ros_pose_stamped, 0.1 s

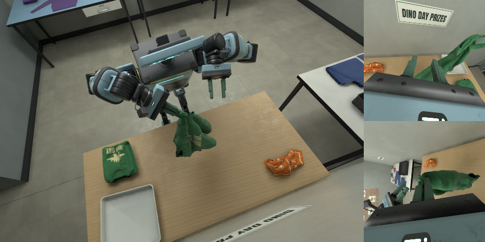R 601 -72 615, 43 70 -57, 30 -70 -64, 3. L 559 104 584, 84 -27 -46, -31 -95 0, 37. Base. Camera 917 -139 1131, -48 11 -87, 34 94 -7
right_pose: {position: {x: 0.6006, y: -0.0719, z: 0.6147}, orientation: {x: -0.884, y: -0.057, z: -0.266, w: 0.381}}
right_gripper: {position: 0.0029}
left_pose: {position: {x: 0.5586, y: 0.1040, z: 0.5835}, orientation: {x: 0.845, y: -0.134, z: 0.511, w: 0.080}}
left_gripper: {position: 0.0370}
base: {forward: 0.0000, left: 0.0000, turn_left: 0.000}

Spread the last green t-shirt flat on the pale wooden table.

right_pose: {position: {x: 0.5986, y: -0.0711, z: 0.6227}, orientation: {x: -0.883, y: -0.048, z: -0.260, w: 0.388}}
right_gripper: {position: 0.0047}
left_pose: {position: {x: 0.5554, y: 0.1110, z: 0.5835}, orientation: {x: 0.844, y: -0.141, z: 0.510, w: 0.084}}
left_gripper: {position: 0.0506}
